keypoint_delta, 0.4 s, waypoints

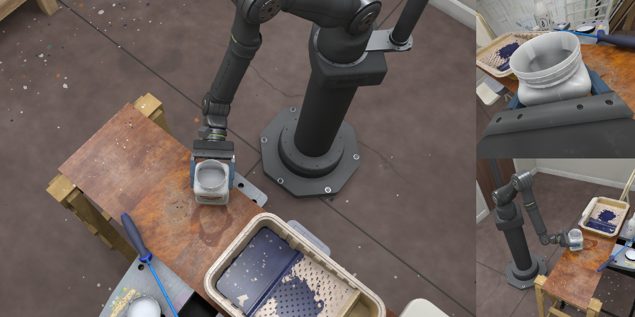R -60 1273 459, -4 26 -96, -100 0 5, 94. Camera 1350, 1 92 39, 100 -1 0

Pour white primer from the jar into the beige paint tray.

R524448471500493504520510498
